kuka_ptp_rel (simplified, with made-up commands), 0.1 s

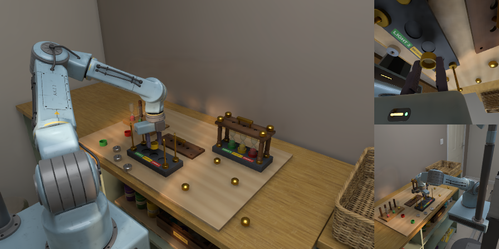R joints -71 63 -75 119 46 76 50, 463 152 93, -2 -6 -100, 94 -34 0, 30. Torso joints 572. Base. Camera -135 -514 614, 67 59 -45, 65 -76 -1

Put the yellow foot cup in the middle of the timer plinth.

PTP_REL {A1 0.16, A2 0.31, A3 0.32, A4 -0.01, A5 0.48, A6 -0.20, A7 -0.10}
GRIP(0.0)
